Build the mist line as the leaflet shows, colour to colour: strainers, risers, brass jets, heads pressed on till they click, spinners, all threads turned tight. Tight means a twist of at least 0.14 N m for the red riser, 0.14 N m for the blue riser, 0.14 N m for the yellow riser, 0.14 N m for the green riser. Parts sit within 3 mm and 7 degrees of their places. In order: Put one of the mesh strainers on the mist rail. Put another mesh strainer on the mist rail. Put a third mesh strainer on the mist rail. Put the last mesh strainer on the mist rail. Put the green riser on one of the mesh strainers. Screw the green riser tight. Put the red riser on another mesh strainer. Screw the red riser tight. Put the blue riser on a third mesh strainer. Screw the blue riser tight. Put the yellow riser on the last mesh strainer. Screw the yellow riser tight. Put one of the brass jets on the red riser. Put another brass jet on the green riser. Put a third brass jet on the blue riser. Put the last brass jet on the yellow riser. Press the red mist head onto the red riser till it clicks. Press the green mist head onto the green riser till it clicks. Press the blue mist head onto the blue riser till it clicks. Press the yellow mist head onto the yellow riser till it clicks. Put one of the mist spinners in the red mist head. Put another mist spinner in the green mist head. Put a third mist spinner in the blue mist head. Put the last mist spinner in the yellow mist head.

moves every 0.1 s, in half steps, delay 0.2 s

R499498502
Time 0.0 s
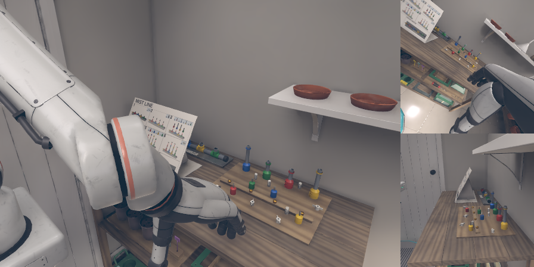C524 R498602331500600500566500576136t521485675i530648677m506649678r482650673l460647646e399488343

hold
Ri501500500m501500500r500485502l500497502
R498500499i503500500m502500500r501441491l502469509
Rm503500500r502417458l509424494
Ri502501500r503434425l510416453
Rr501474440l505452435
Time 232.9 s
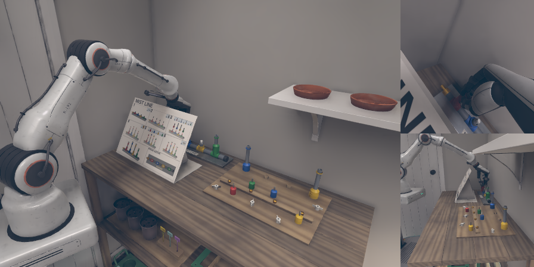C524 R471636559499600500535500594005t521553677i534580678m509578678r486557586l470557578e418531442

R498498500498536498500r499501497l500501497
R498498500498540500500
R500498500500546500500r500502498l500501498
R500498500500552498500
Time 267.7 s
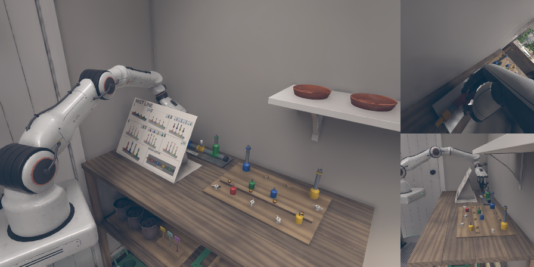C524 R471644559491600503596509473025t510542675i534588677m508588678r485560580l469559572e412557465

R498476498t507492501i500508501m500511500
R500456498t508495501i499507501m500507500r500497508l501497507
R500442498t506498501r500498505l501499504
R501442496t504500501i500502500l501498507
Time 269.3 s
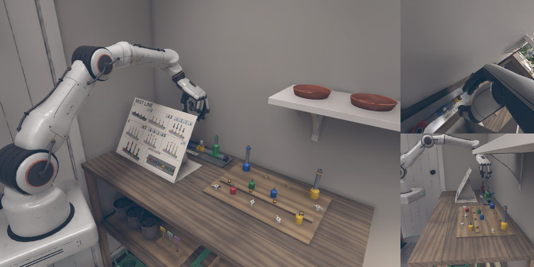C524 R498614538493600501599507486042t521535677i534598678m509598678r486557594l470556584e419536447

R585492428501490496500
R583492428501490496500
R583494428501490494500
R585494428501490494500
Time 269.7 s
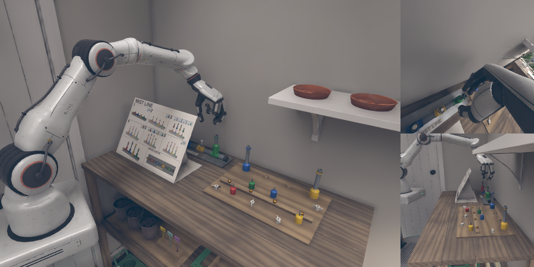C524 R519612521495600500600505496042t521535677i534598678m509598678r486557594l470556584e425530436

R582498430499490496500
R584498430499490496500
R582502430501492496500
R582508430501492494500
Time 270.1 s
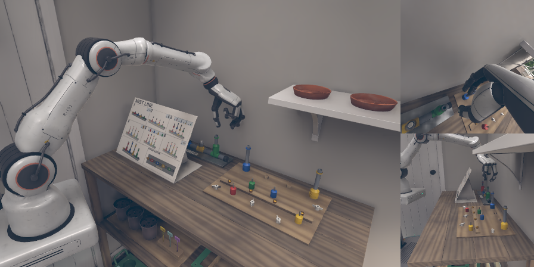C524 R535612507497600499600503503042t521535677i534598678m509598678r486557594l470556584e430529431

R580518433501490494500
R573528438501490496500
R550538457
R523542480
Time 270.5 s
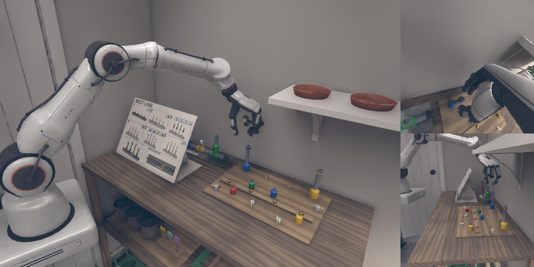C524 R555616491499600499599501512042t521535677i534598678m509598678r486557594l470556584e439532424

R503528495500500498500
R498508498
hold
R498498500500500498500
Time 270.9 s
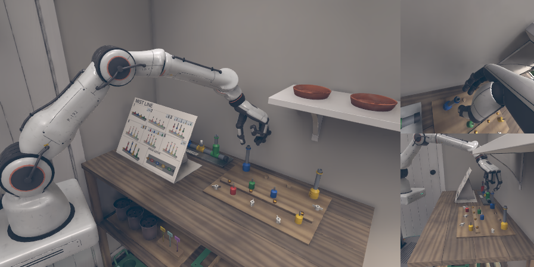C524 R558622488500600500599500512042t521535677i534598678m509598678r486557594l470556584e441533423

hold
hold
hold
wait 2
R498500500
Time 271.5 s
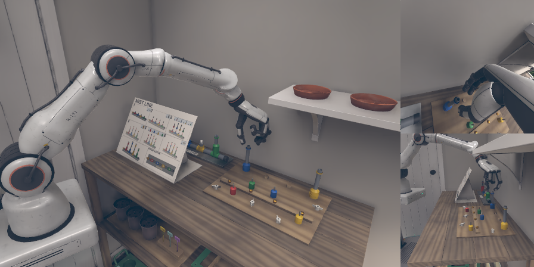C524 R558622489500600500599500512042t521535677i534598678m509598678r486557594l470556584e441533423

hold
R498498500
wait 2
R497522503
R496546507
R496558511
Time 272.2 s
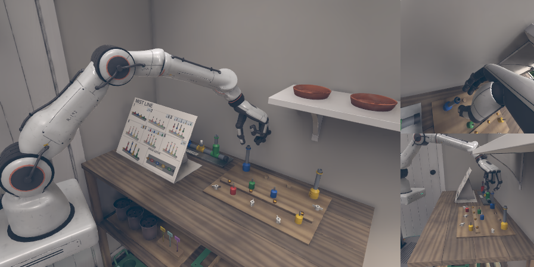C524 R558622489501600500599499512042t521535677i534598678m509598678r486557594l470556584e441534424

R497550512
R496540507
R498528502
R498512500
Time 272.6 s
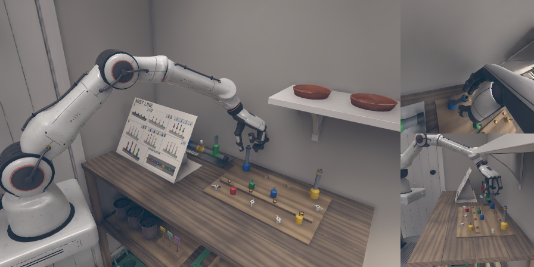C524 R558634491500600500599500512042t521535677i534598678m509598678r486557594l470556584e444538427

hold
hold
hold
Rt500506500i500495500m500495500
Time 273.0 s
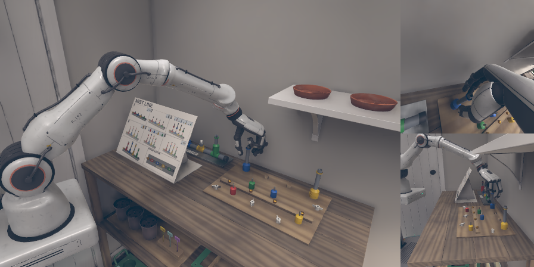C524 R557637492500600500599500512042t521535677i534598678m509598678r486557594l470556584e444538427

hold
Rt500505500i500495500m500495500
Rt500505500i500495500m500495500
Rt500505500i500495500m500495500
Rt500505500i500495500m500495500
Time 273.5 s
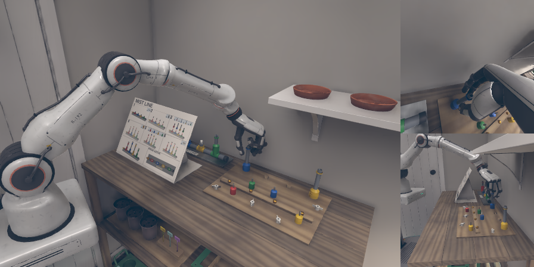C524 R557637492500600500599500512029t521542677i534591678m509592678r486557594l470556584e444538427

Rt500505500i500495500m500495500
Rt500505500i500495500m500495500
Rt500505500i500494500m500495500
Rt500505500i500494500m500495500
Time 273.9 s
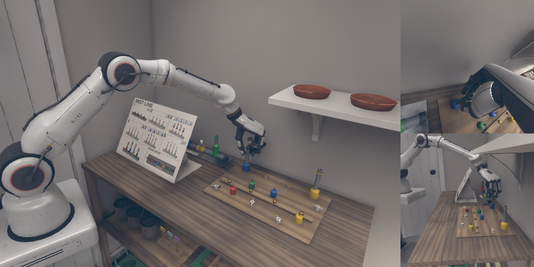C524 R557637492500600500599500512017t521547677i534585678m509586678r486557594l470556584e444538427

Rt500505500i500494500m500495500
Rt500500499i500494500m500499500
Rt500503499i500498499m500498499
Rt501509497i499497498m499496498r500500498l501500499
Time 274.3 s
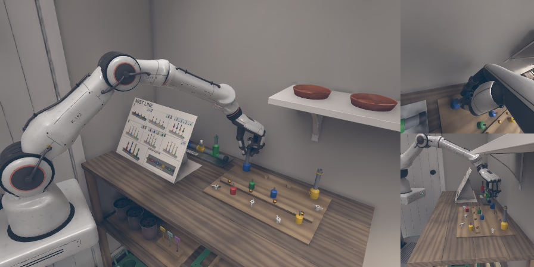C524 R557637492500600500599500512008t521551678i534579679m509581679r486557594l470556584e444538427

Rt501515496i499496498m499494497r500500496l501500496
Rt501513496r500500496
R498486498r500500496l501501496
R498466498i498495498r500500496l501501496
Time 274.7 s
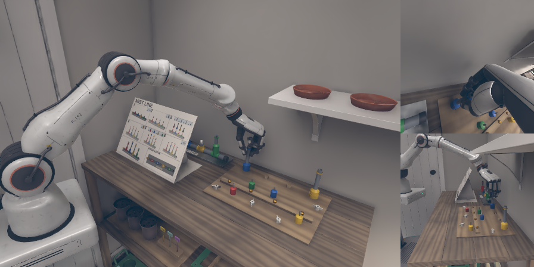C524 R557637492500600500599500512005t521553677i534578678m509581678r486557591l470556581e444538427

R500448498m500494497r500501496
R498440500m500493497r500501496l500501497
R494428501500496500500t501512496i499494498r500501496l500501497
R483412504500492500500r499501496l500501497
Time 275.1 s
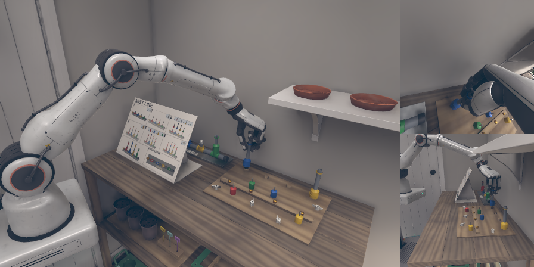C524 R558628492501600500599499512005t522553676i534578678m509581678r486557585l470557577e442535426

R465408511500484500500t501513496r499501497l500501497
R447418519500476500500t501514496i498493498m499492497r499502498
R434440523500470500500t501515496r500502498l500501499
R427460527500466500500i498493497
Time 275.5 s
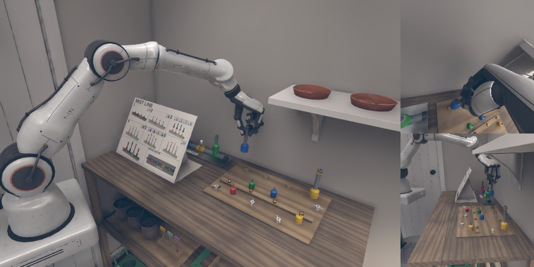C524 R552612494501600500598499521005t522553676i534578678m509581678r486558581l469559573e438530423

R422480528500464502500m500492496r500502499
R424492529502462502500
R426498529502464500500
R427500534502464500500
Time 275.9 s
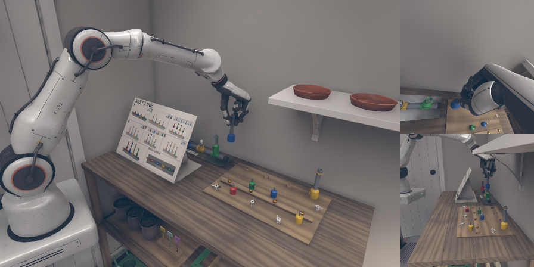C524 R536604500502600500589499546004t522553677i534578678m509580678r486561580l469559572e428522419

R429502538502464502500
R434502539502464502500
R436502544502464502500
R437500548502464500500
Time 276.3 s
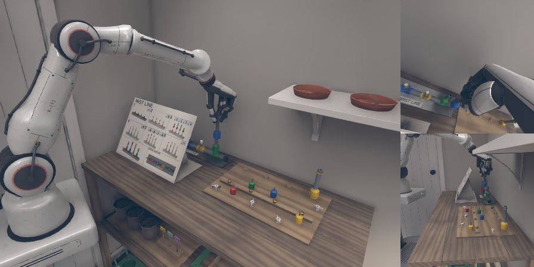C524 R521604508502600501573498568004t522553677i534578678m509580678r486561580l469559572e422518416

R442500551502464500500
R443500555502464502500
R447502558503464503500
R448502561503464503500
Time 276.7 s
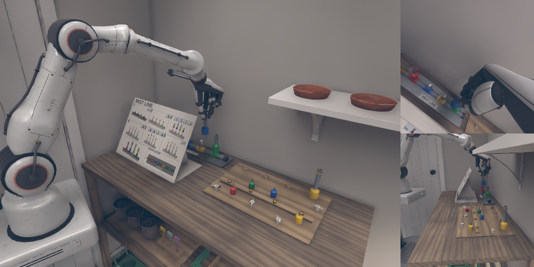C524 R507604521502600501549498587004t522553677i534578678m509580678r486561580l469559572e420518419

R450504561502464502500
R452508563503464503500
R452522563503464503500
R455538558502466500500
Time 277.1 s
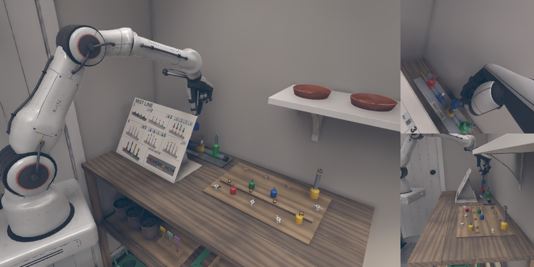C524 R497605534501600502526498596004t522553677i534578678m509580678r486561580l469559572e422521423

R464550545502474500500
R481552523503488503500
R495538503
R501518496502500500500t500514495
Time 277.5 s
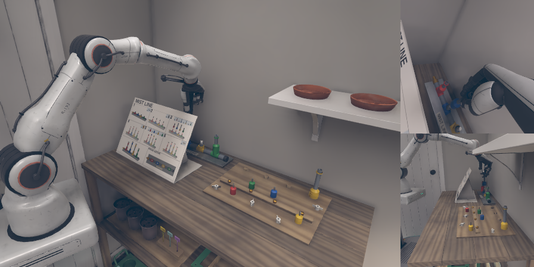C524 R488615546500600503504497600004t522553677i534578678m509580678r486561580l469559572e426528433

hold
hold
hold
hold
hold
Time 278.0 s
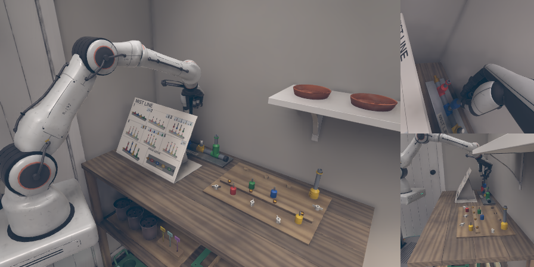C524 R488618546500600504504496600005t521553676i534578678m509580678r486561580l469559572e426529433

hold
hold
hold
R501498496
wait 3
R497502493
R498506491498500498500
R497516493
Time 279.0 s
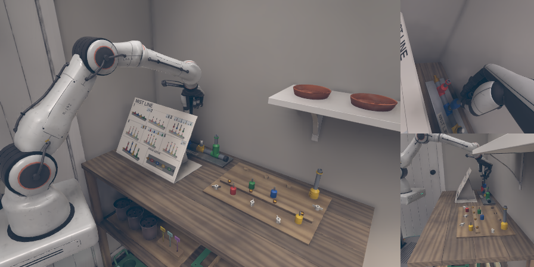C524 R488618545500600504504496600005t521553676i534578678m509580678r486561580l469559572e426529433

R498524498
R500526498
R501518496
R499514496
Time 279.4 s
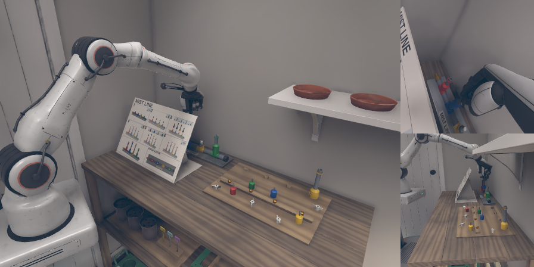C524 R488622545501600503504497600005t521553676i534578678m509580678r486561580l469559572e427529434

R499512496
R498508498
hold
hold
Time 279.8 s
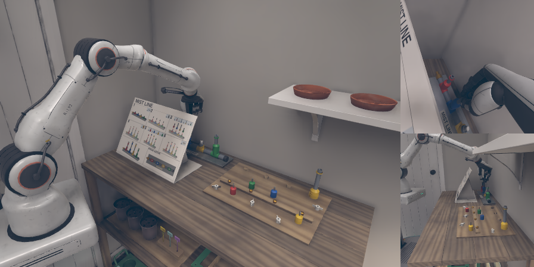C524 R488626545501600503504497600004t521554676i534578678m509581678r486561580l469559572e427530434

R500500498500520500500
R498500498498540502500
R498500498496544501500
R498498498498542502500
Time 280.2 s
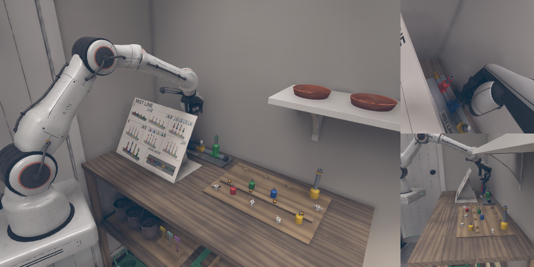C524 R488626545501600503515497599004t521554676i534578678m509581678r486561580l469559572e426529434

R500498498498540502500
R500498498498538500500
R498498498498538500500
R498498498498536500500
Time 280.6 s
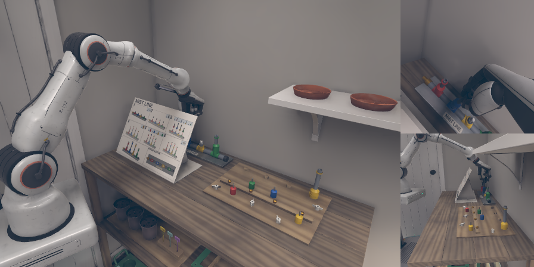C524 R488626545499600501548500588004t520554676i534577677m509581678r486561580l469559572e420526433

R498498498498538500500
R498500498498538498500
R498500498498544500500
R498500498498550500500
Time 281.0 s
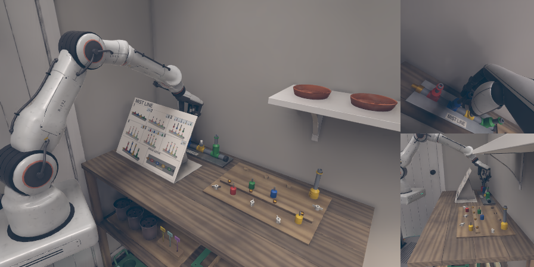C524 R488626545500600501571500571004t520554676i534577677m509581678r486561580l469559572e417525435

R500500498498562500500
R500500498498572498500
R500498498498576498500
R500498500498580500500
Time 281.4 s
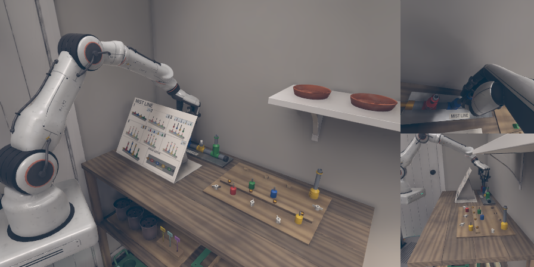C524 R488626546499600501592500539004t520553676i534577677m509581678r486561580l469559572e415527439

R502498498498574500500
R500498498498566500500
R500498498498544502500
Rt503515495i499495498m499491496
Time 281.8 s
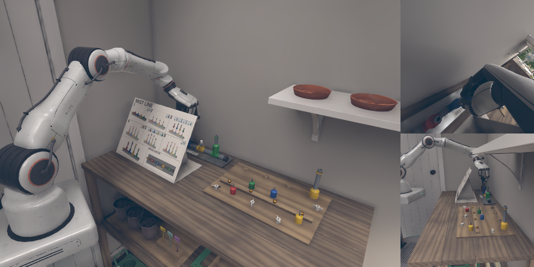C524 R488626546501600501599499483004t520553676i533576677m509580678r486561580l469559572e414537450

R499498496
hold
Rt503513496i499496499m500493497
Rt501505499i499498500m500497499
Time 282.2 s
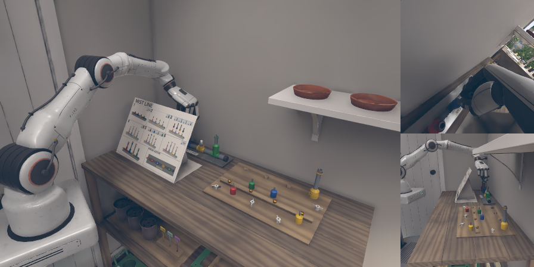C524 R488626546501600500595499470004t520553676i534576677m508580678r486561580l469559572e415544456

R501498496500494500500t500499500i500500499m500501500
R501498496500472500500t500499500i500501500m500501500
R501498494500446502500t500499500i500502500m500502500
R501496494500428502500t500499500i500503500m500503500
R499496494502418500500t499497500i500505500m500505500r500500501l500500501
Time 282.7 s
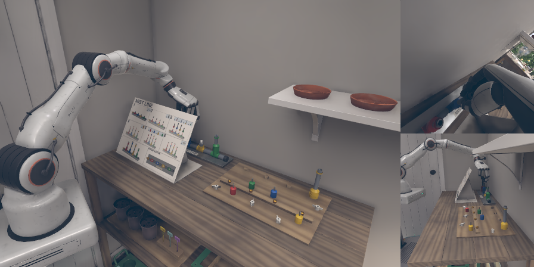C524 R488626546501600499599499484008t520550677i534577677m508581678r486561580l469559572e415541454

R499496494504418501500t500494499i500509500m500505500r500500504l500500504
R499494494504426501500r500499506l500499505
R499496496504434501500t501498500r500497508l501497507
R498496498504444501500r500499504l501498504
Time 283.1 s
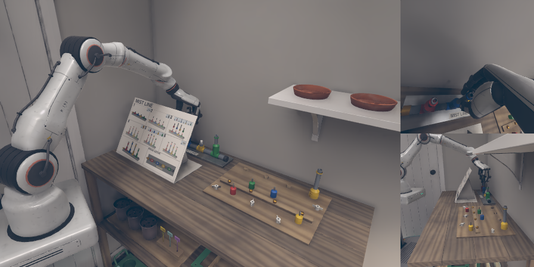C524 R488626545500600499588501548021t520544676i534586677m508587678r486561584l469559576e415527439

R500494498504452501500r500500503
R501494496504456501500i500501501r500500503l500500502
R501494496502458500500
R500496498502460500500r500500503l500500502
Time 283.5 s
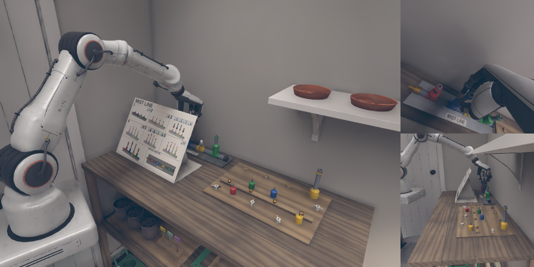C524 R488626545500600499567501575022t521545677i534588677m508588678r486559589l469557580e417525435

R500496498503460503500r500499502l501500502
R500496498503458503500
R502496498502458502500r500499501l501499501
R500496498502454502500r500499501l501499501
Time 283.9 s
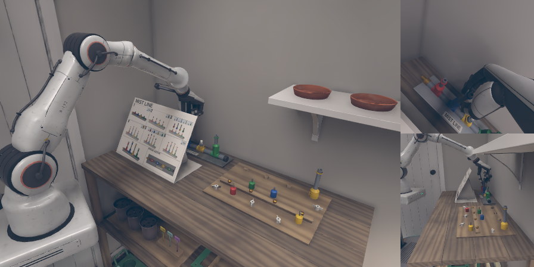C524 R488626545500600499537501593022t521545677i534588678m508588678r486558593l469556583e422527434

R500496498504456501500
R500496498504474501500
hold
hold
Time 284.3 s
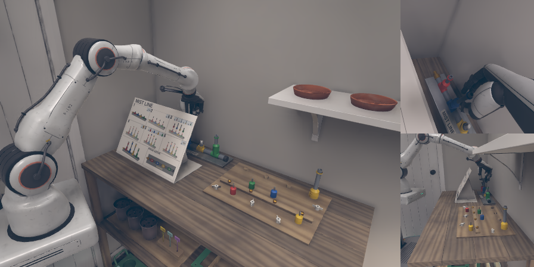C524 R488626545501600500509500600022t521545677i534588678m508588678r486557594l470555584e427530435

hold
hold
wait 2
R500498498500502500500t500504500i500495500m501497500
Rt500505500i500494500m501495500
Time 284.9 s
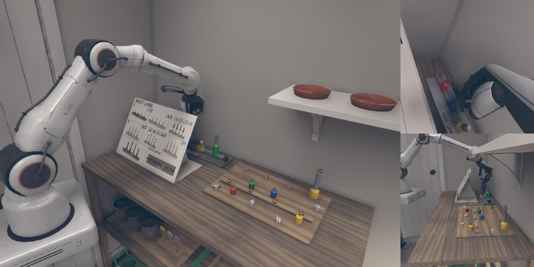C524 R488626545500600500509500600022t521545677i534588678m508588678r486557594l470555584e427530435

R498498498500504500500t500505500i500493500m500495500
R498496498500506500500t500505500i500493500m500495500
Rt500505500i500493500m500495500
R501498496500504500500t501500500i500493499m500495500
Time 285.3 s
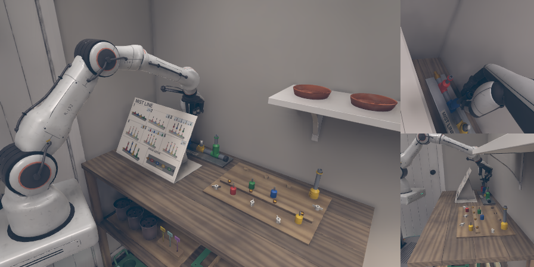C524 R488626545500600500512500599011t521550677i534582679m509582678r486557594l470555584e427530435

R501498496500506500500t501503499i499497499m500499499
Rt501510497i498495498m499497498r500500497l500500498
R499498496500504500500t501516495i498493497m499495497r500500496l500500496
R499498496500504500500t501511497i498494498m500496498r500500496l501501496
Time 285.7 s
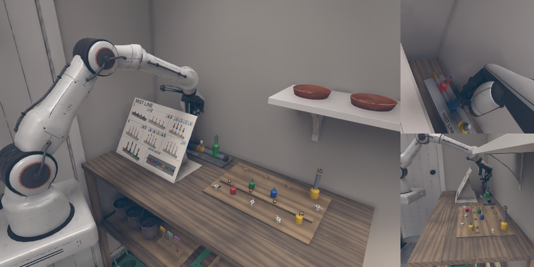C524 R488626545500600500515500599006t521551677i534578679m509580678r486557593l470555584e426530435

R500498498500504500500r500500496l501501496
R500498498500508500500r500500496l501501496
R500498498500522498500i499493497r500500496
R500498498500538498500t502512496m499495498r499501496l500501497
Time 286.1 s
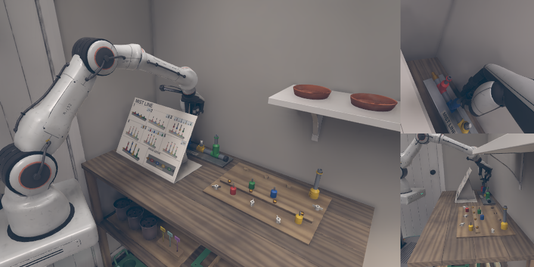C524 R488626545499600500520500598005t521552677i534578679m509580678r486557587l470557578e425529435

R500498498500542500500t502511497m499496498r499501496l500501497
R498498500500540500500t502512496i498494498m500495498r500501496l500501497
R500498500498538498500t503514496i497493498r500501497l500501497
R500498498498538498500m500494497r500502498
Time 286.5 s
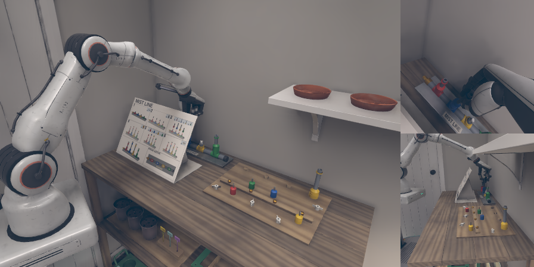C524 R488626545499600500544500590004t520552676i535577678m508579677r486558583l470558575e422527434

R500498498498538498500i498492497l500501499
R500498498498538498500r499502499
R500498498498542500500
R500498498498550500500
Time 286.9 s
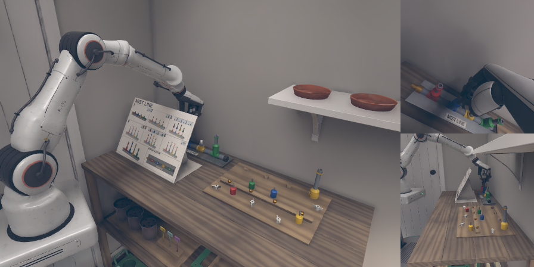C524 R488626545499600500570500571004t520552676i534577678m509579677r486560580l469559572e417525435

R500498498498562498500
R500498498498572498500
R500498500498578498500
R502498500497580497500
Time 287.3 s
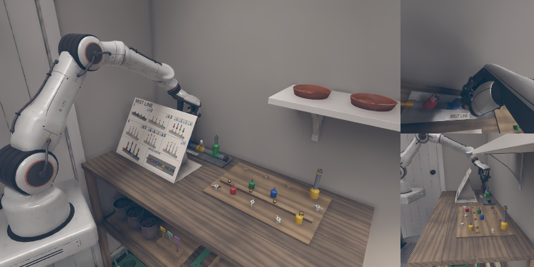C524 R488626545499600501592501540004t520552676i534576678m509579677r485560580l469559572e415527439

R502498498496576499500t505515495m499495498r500501499
R502498498498568500500
R500498498498544500500
R500498498498518500500
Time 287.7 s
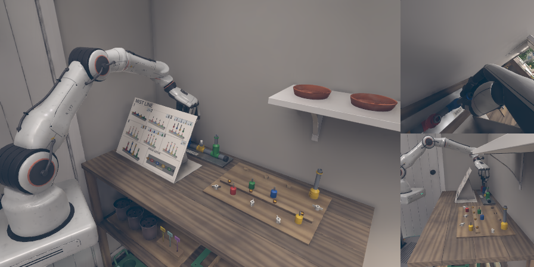C524 R488626546500600501597500478004t519552676i534576678m508579677r486561580l469559572e415541453

hold
hold
R501498496498498500500t503509498i499496499m500497499
R503498497498490500500t501502500i500499500m500499500
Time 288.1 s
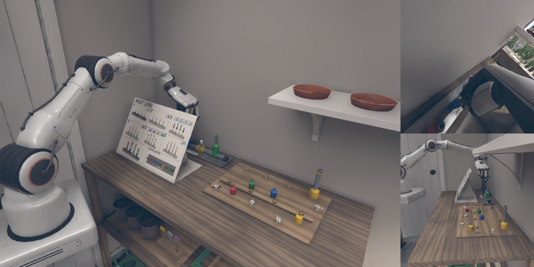C524 R488626546500600501595500470004t519552676i534576678m508579677r486561579l469559572e415544456

R503498497500466502500t500499500i500501500m500501500
R501498496500440502500t500499500i500502500m500502500
R499498494500424500500t500499499i500503500m500503500
R497498493502418500500t500499499i500503500m500503500
